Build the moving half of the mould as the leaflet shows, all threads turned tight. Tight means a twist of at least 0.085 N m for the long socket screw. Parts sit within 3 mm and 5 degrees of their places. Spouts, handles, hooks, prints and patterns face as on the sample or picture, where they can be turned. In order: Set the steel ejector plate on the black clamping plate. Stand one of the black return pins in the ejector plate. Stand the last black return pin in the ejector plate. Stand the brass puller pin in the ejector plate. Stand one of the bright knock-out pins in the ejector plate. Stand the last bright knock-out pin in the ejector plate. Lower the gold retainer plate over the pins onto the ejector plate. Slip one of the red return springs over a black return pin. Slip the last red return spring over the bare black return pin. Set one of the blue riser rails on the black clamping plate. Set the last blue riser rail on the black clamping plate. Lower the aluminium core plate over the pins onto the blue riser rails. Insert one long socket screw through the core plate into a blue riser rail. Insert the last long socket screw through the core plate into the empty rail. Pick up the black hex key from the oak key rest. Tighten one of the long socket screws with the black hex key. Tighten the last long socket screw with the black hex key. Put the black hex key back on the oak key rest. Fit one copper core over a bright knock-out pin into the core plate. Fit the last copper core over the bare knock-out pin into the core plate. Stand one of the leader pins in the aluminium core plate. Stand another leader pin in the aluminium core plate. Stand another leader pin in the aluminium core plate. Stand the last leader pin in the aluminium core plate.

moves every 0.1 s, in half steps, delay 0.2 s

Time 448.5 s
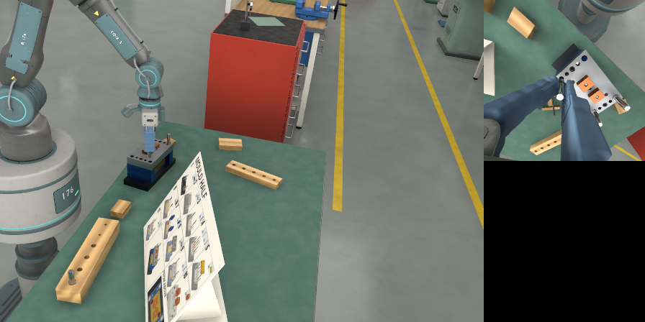C533 R451698563500600500482500598012e384567562

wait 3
R497498497
R496498496
hold
R499496499
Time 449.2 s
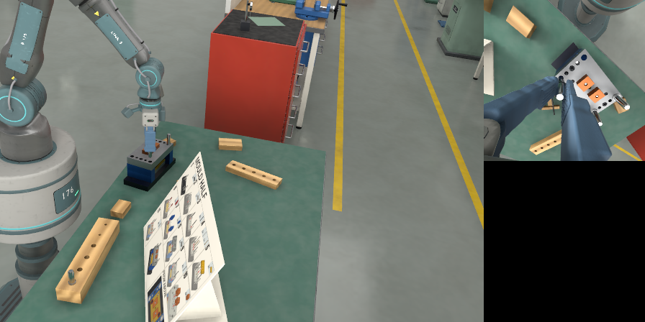C533 R451699563501600500482500598012e384567562

hold
hold
R497500500
R496504499
R496506499
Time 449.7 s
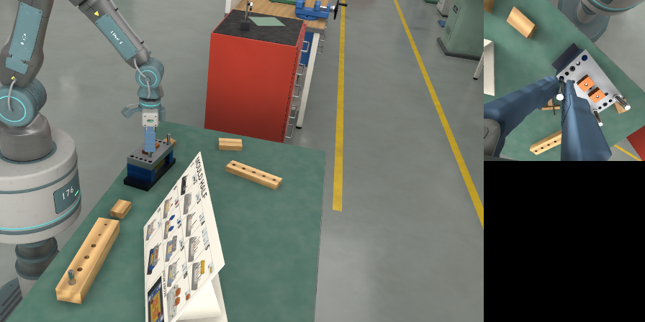C533 R452698563501600500482500598012e384567562

R496506499
R496506499
R496506499
R497506500
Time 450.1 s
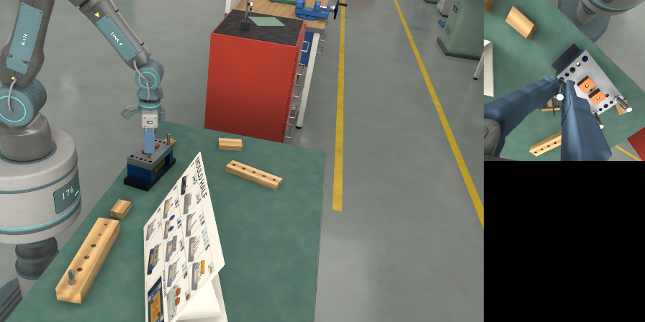C533 R451700563500600500482500598012e385568562

R497508500
R497508500
R497510500
R499510499500500497500
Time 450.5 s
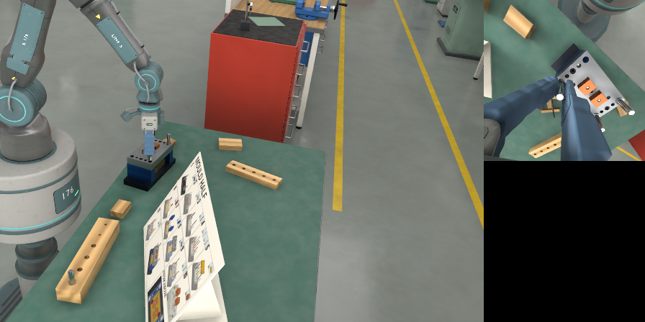C533 R451702563500600500482500598012e387568562

R499510499
R497498500500500500500
hold
hold
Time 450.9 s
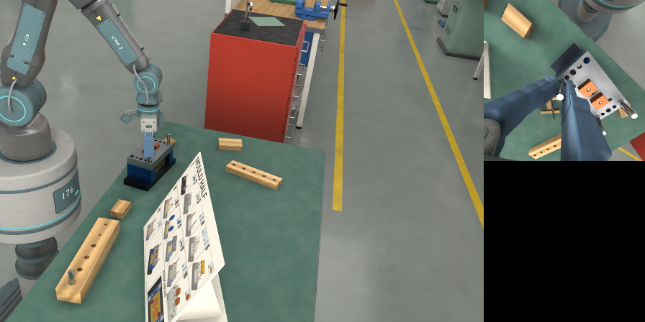C533 R451703563502600500482500598012e387568562

hold
hold
hold
hold
R500498500
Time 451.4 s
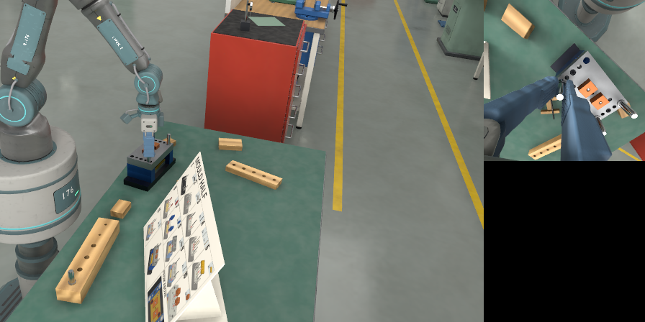C533 R451703563501600500482500598012e387568562

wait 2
R497500500
hold
R496500499
hold
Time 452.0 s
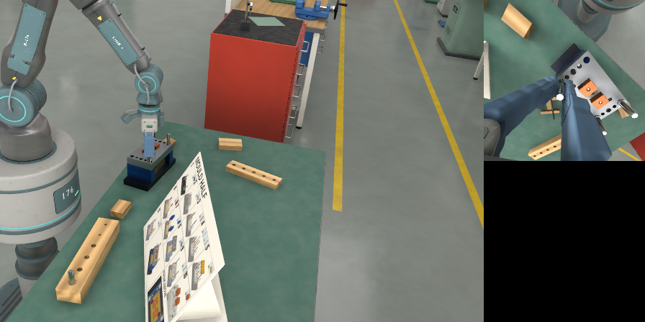C533 R451703563501600500482500598012e387568562

R497500497
hold
R500500497
R500500500
hold
R499500504
R497500503
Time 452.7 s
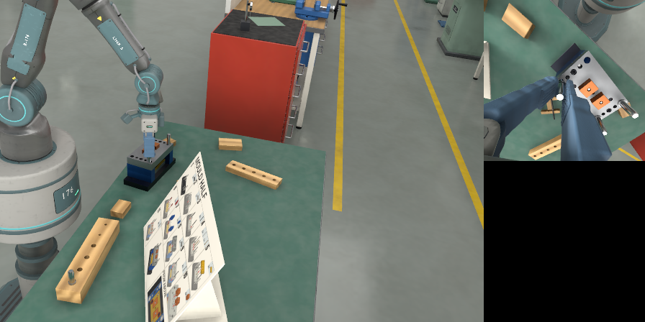C533 R451703562501600500482500598012e387569562

R494500503
R493500499
hold
R497500497
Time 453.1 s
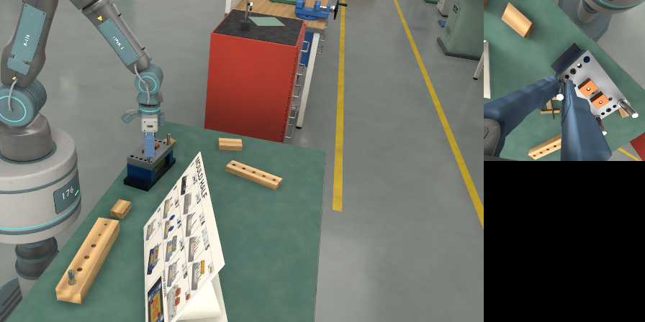C533 R451703563501600500482500598012e387568562

hold
hold
R499500499
R499504499
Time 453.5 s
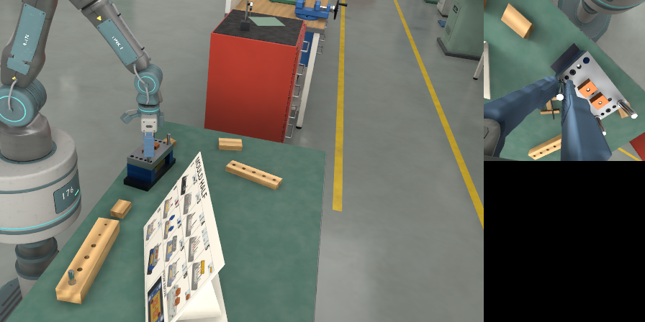C533 R451703563501600500482500598012e387568562

R499508499
R499512499
R499498499
hold
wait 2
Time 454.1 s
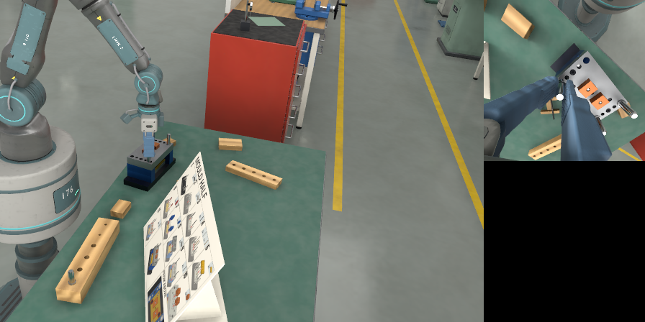C533 R451703563501600500482500598012e387569562

R497498500
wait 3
R497500500
hold
hold
R499500499
hold
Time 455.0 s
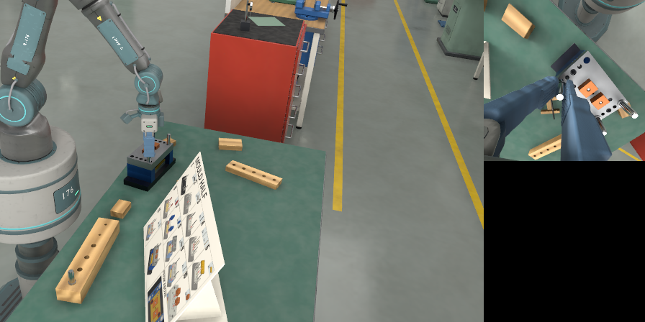C533 R451703563501600500482500598012e387568562

R500500500
hold
R501500501
R500500503
R497500503
R493500501
hold
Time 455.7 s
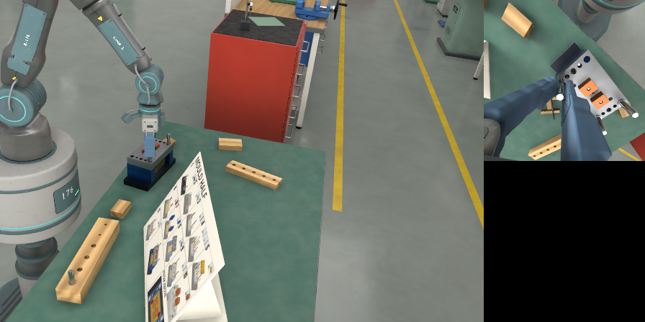C533 R451703563501600500482500598012e388569562

R493500499
R496500496
R497500494
R501500496
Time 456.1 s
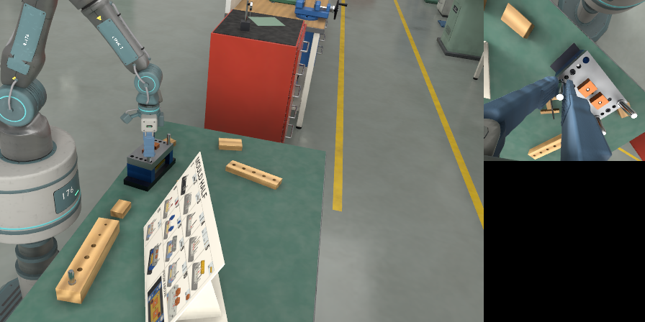C533 R451703563501600500482500598012e387568562

hold
R503500500
R500500503
hold
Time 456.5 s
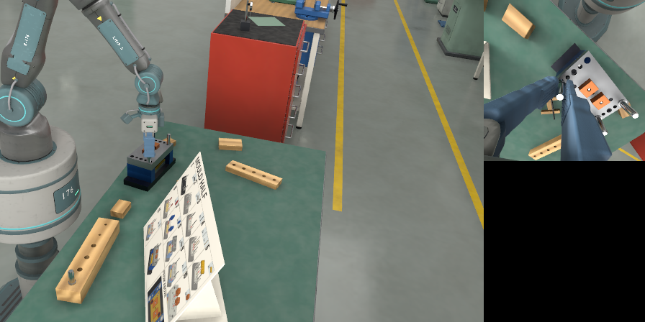C533 R451703562501600500482500598012e388569562

R496500501
hold
R494498500
R494498500500500500500
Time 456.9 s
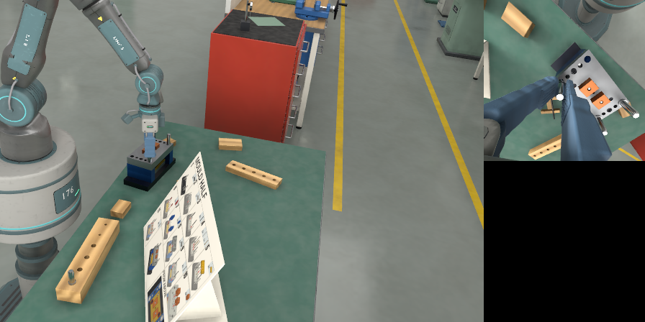C533 R451703563501600500482500598012e387569562

hold
hold
R494500500
R494504500
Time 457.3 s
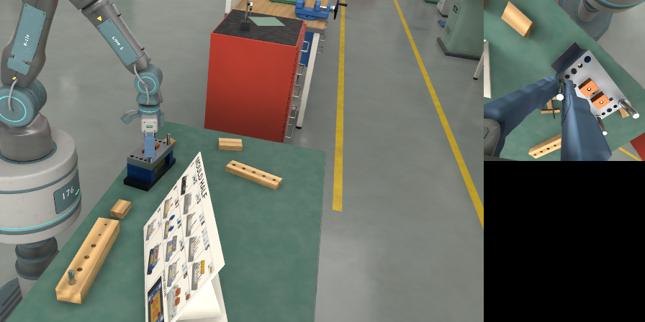C533 R451703563502600500482500598012e387568562

R494508500
R494512500
R497498500500500500500
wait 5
R494506500501500501500
R494516500
R494522500500502503500
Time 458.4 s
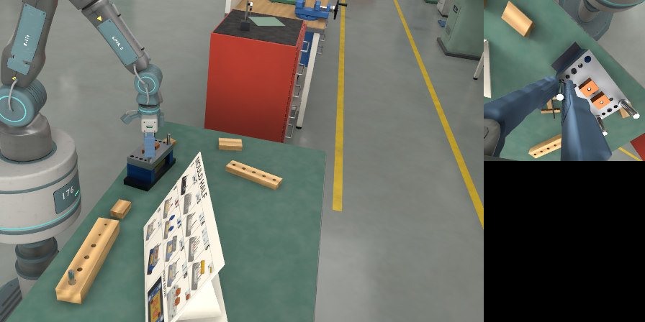C533 R451703563502600500482500598012e387568562

R494528500
R494530500
R493534499
R493534499
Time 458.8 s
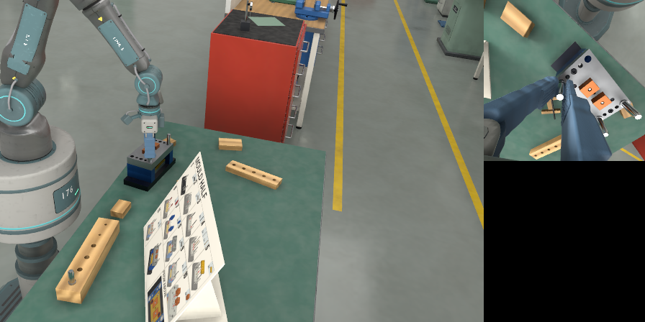C533 R452705563502600499483501598012e389569562

R493532499
R493532499
R493532499
R492532500
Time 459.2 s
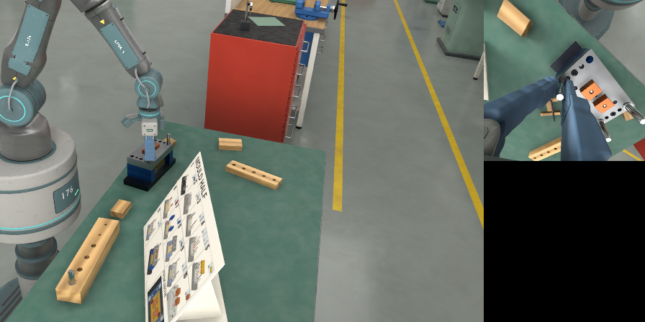C533 R452707563502600499483501598012e391570562

R492530500
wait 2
R493524499
R493516499
R493508499
R492500500501500501510
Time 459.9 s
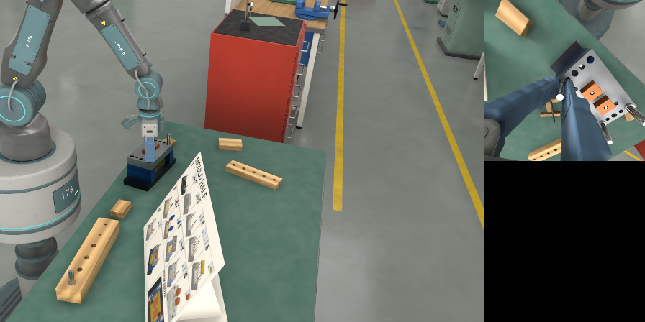C533 R452708563502600500483501599012e391570562

R492500500501500501506
hold
hold
R496500499
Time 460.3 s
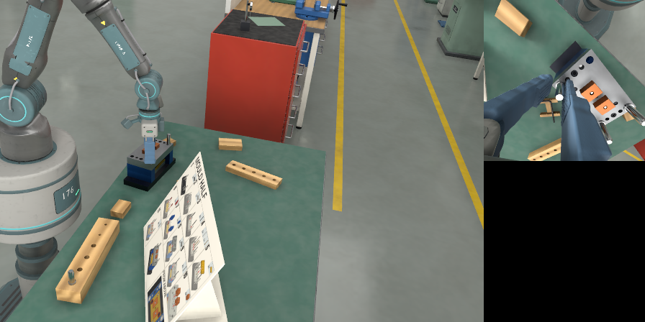C533 R451708563501600500483500598021e391570562

hold
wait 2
R497486500
R497468500
R497440497
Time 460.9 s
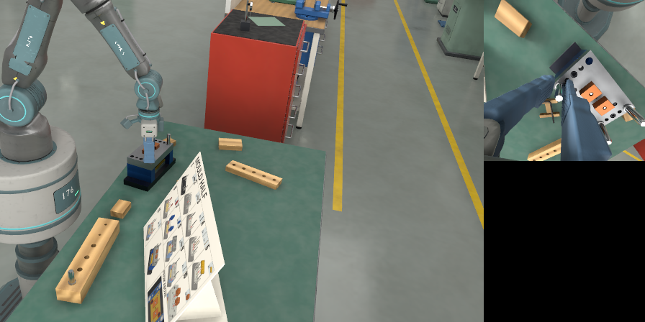C533 R451707563501600500483500599018e390570562

R496422487500498500505
R490434459
R484462425
R476494393
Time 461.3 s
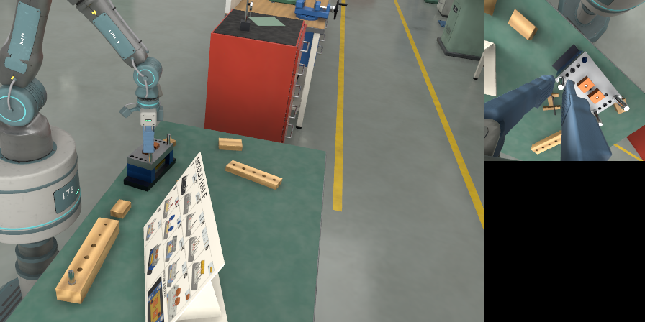C533 R450694560501600500482500598023e380566561

R472510374
R467518365499498501500
R467520362
R467520362
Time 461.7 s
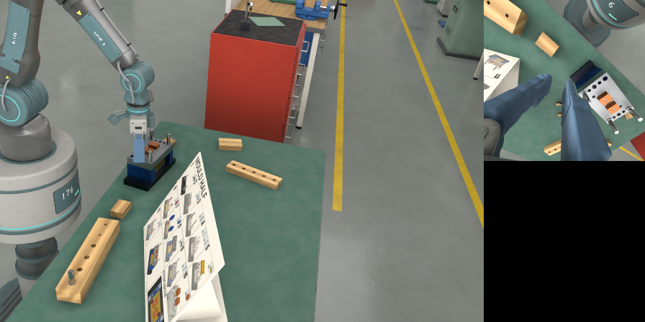C533 R445695537501600501481499598023e378566555

R467520362497498500500
R467520362
R469518360
R467520362496498501500
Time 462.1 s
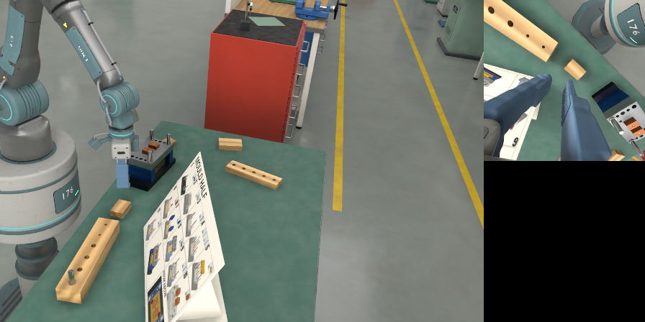C533 R439699509501600501480499598023e382568544

R467520362
R469520363
R469518363497498500500
R467518365
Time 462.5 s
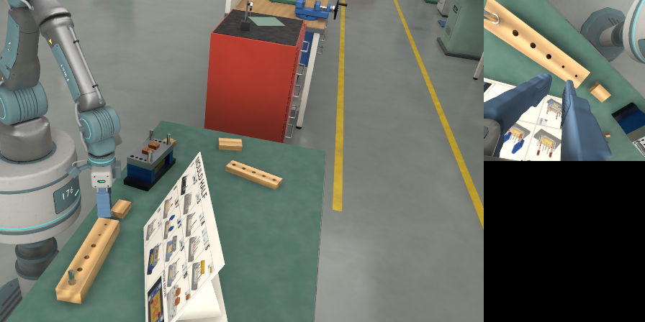C533 R434703481501600501479499598023e385573530

R466520366
R470518376496498501500
R476516393
R482510424
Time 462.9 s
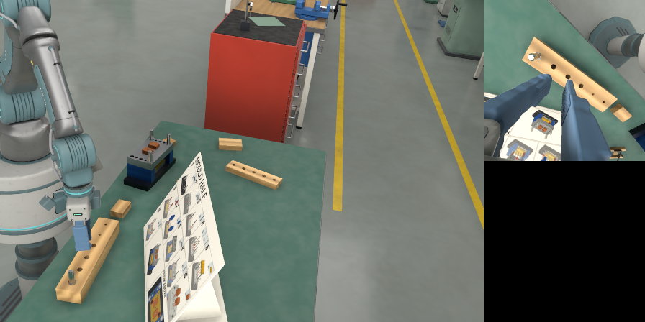C533 R428707455501600501478499598023e387581514

R488506452
R493502479
hold
R499498501
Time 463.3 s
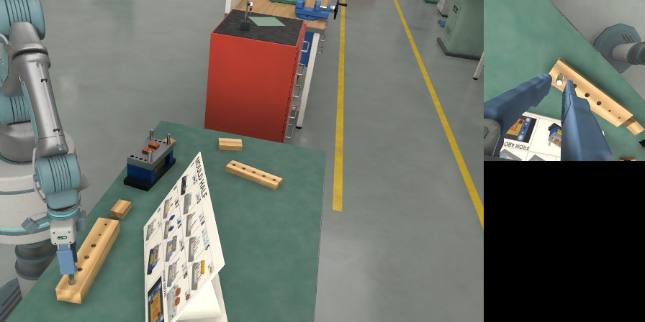C533 R425708443500600500477500597023e387585507

hold
hold
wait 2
R499496504
hold
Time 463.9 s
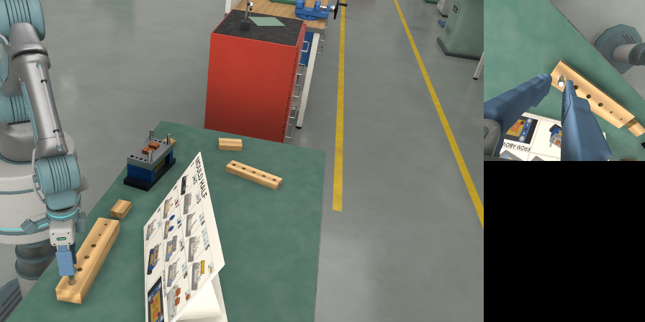C533 R425709443500600499477501597023e387585507

hold
hold
R500514503
R501532504
R501550504
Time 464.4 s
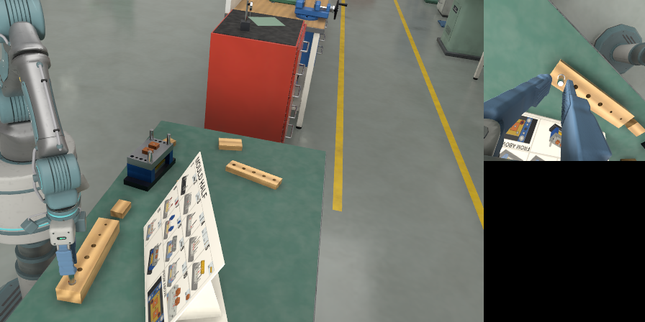C533 R425708443500600499477501597023e387585507

R500554503
R499544501
R499524501
R497506503
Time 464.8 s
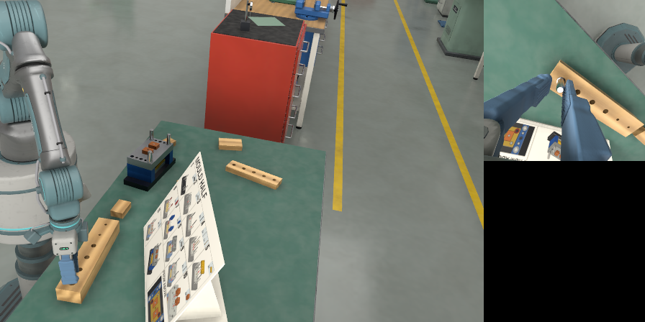C533 R426719443500600499477501597023e390590502

hold
hold
R499498501500500500477
hold
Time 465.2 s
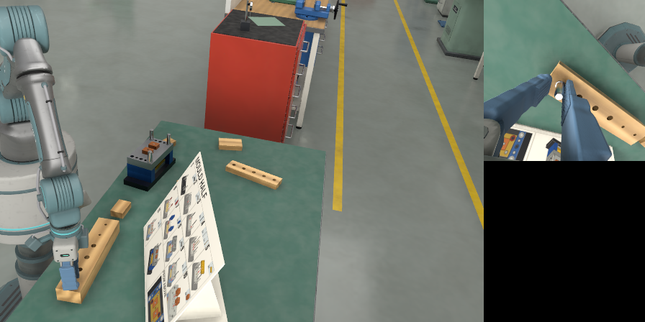C533 R426721443500600499477501597023e390590502

hold
hold
hold
hold
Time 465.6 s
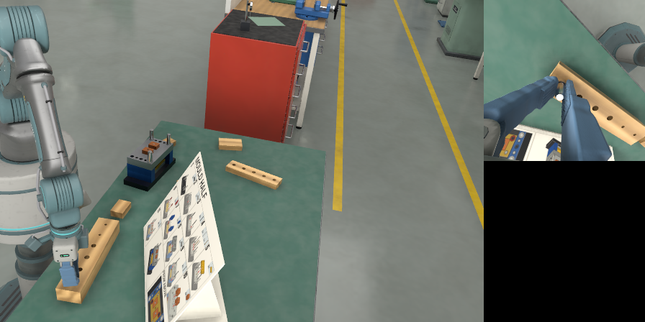C533 R426721443500600499477501597012e390590502

R500484503
R499468504
R500438511
R500420528
R505424564
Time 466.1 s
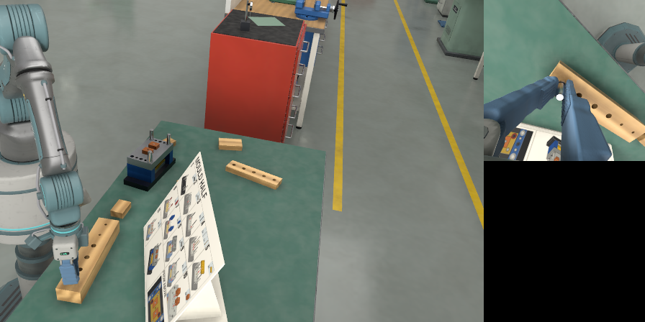C533 R426717443500600499477501597012e389588505

R507446599
R510470624
R511482634503502500500
R511490640503502500500
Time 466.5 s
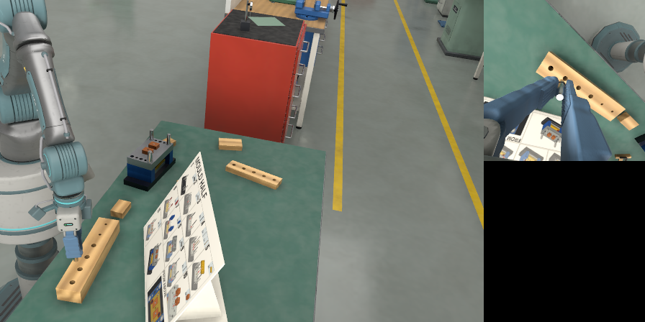C533 R427704458500600499478501597012e385577519

R511490640503502500500
R510490641
R510490641503502500500
R511492640
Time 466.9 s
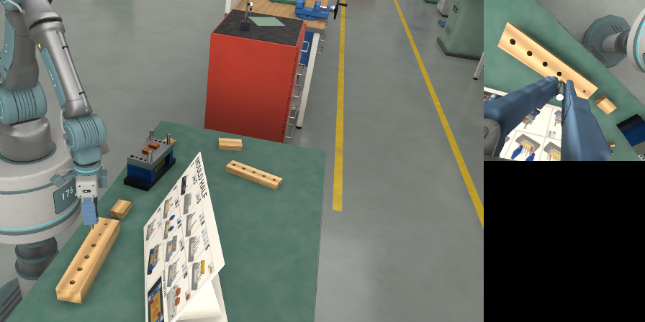C533 R429703485500600499479501598012e382570535

R511490640
R511490640501502499500
R511490640
R511492640503502500500
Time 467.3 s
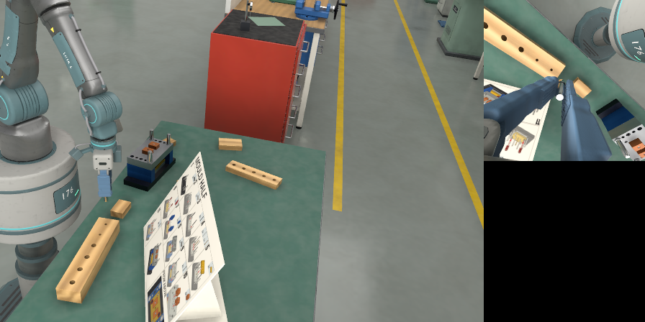C533 R431701513500600499480501598012e377566548

R511492640
R513490641
R511490640503502500500
R510492627
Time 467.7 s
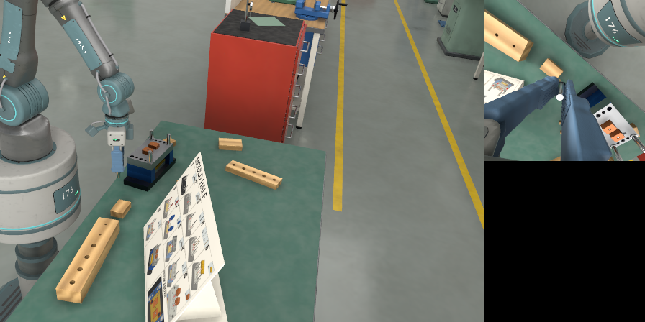C533 R434700540500600498481501598012e373565557

R508494609
R507494579
R503496551
R500496523
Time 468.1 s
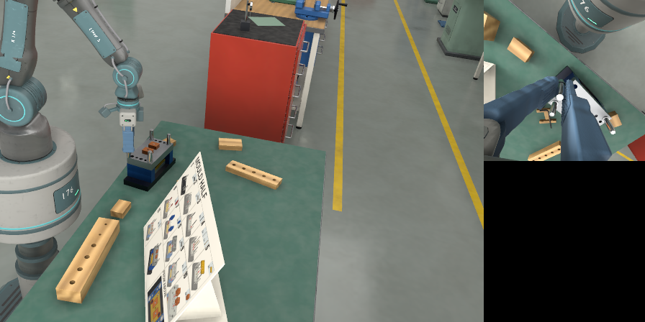C533 R436699564500600499482501598012e372565562

R499498507
hold
hold
hold
